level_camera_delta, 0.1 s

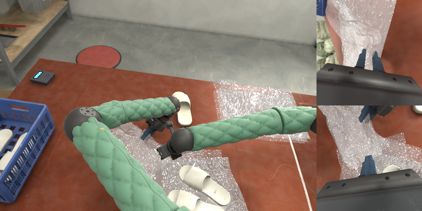R 86 877 569, -22 91 35, 85 0 53, 0. L -1 976 714, -57 71 -42, 57 71 42, 19. Camera 1004, 5 72 69, 100 -7 0

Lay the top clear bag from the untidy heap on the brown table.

R483496526503498501501 L496494498500500500525
